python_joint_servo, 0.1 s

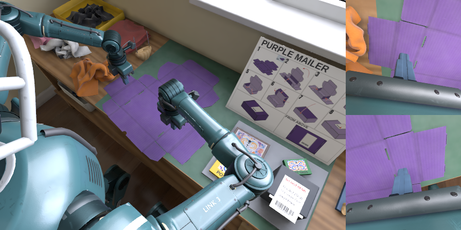R joints 73 20 -87 97 -107 89 -96, 424 -29 789, 1 0 -100, -13 -99 0, 0. L joints 100 50 -121 99 93 -66 39, 466 271 793, 1 0 -100, -13 -99 -1, 0. Torso joints 317. Base. Camera 147 -280 1480, 38 35 -85, 63 -78 -4
right.servo_j([1.275, 0.350, -1.515, 1.699, -1.860, 1.560, -1.667])
right.gripper.move(0.000)
left.servo_j([1.753, 0.878, -2.110, 1.734, 1.616, -1.157, 0.685])
left.gripper.move(0.000)
torso.move(0.317)
base.move(0.000, 0.000, 0.000)

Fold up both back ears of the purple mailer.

right.servo_j([1.269, 0.349, -1.520, 1.691, -1.867, 1.553, -1.672])
left.servo_j([1.744, 0.874, -2.112, 1.731, 1.609, -1.148, 0.690])
